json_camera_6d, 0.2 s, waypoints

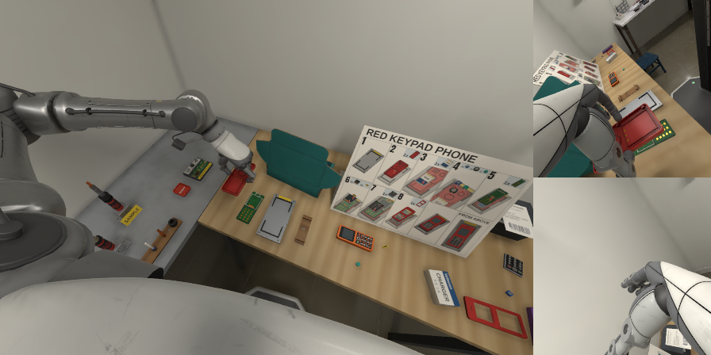R 578 -84 213, 23 -63 74, 97 21 -11, 104, tips 9 -10 133, 25 112 135, 7 113 135, -11 113 131. L -87 -2 619, -1 59 81, -92 -32 22, 34, tips 14 -16 127, 17 -85 128, 7 -48 70, -11 -46 61. Base. Head 15 54. Camera 1450, 0 -59 -81
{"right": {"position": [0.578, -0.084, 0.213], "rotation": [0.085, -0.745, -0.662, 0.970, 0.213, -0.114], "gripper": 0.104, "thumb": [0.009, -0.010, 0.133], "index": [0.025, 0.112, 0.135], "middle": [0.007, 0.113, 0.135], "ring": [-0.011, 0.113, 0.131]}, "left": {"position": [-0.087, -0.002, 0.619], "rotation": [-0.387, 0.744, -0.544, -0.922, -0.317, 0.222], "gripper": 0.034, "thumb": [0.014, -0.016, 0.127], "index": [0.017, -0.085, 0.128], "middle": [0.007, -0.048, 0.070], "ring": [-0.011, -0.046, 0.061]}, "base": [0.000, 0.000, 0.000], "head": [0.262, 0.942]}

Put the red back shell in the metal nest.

{"right": {"position": [0.578, -0.083, 0.213], "rotation": [0.084, -0.744, -0.663, 0.971, 0.212, -0.115], "gripper": 0.104, "thumb": [0.009, -0.010, 0.133], "index": [0.025, 0.112, 0.135], "middle": [0.007, 0.113, 0.135], "ring": [-0.011, 0.113, 0.131]}, "left": {"position": [-0.043, 0.048, 0.633], "rotation": [-0.395, 0.743, -0.540, -0.919, -0.319, 0.233], "gripper": 0.019, "thumb": [0.014, -0.020, 0.127], "index": [0.017, -0.081, 0.128], "middle": [0.007, -0.048, 0.070], "ring": [-0.011, -0.045, 0.062]}, "base": [0.000, 0.000, 0.000], "head": [0.260, 0.942]}
